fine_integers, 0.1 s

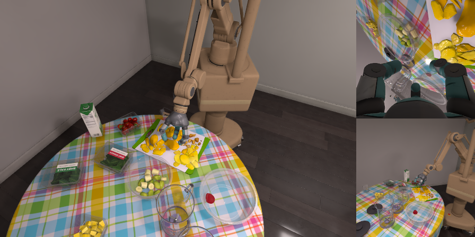R 327 576 181, 22 56 -80, -91 -17 -37, 61, tips 0 -41 120, 36 21 119, -36 21 119. Camera 314 1136 876, -1 -70 -71, -100 1 0
32735,57573,18123,-20068,15024,2171,6117,0,-4087,11959,3554,2052,11932,-3555,2052,11932

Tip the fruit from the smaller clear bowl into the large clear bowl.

33278,58356,17076,-20875,13587,930,6156,0,-4105,11964,3572,2089,11940,-3572,2089,11940
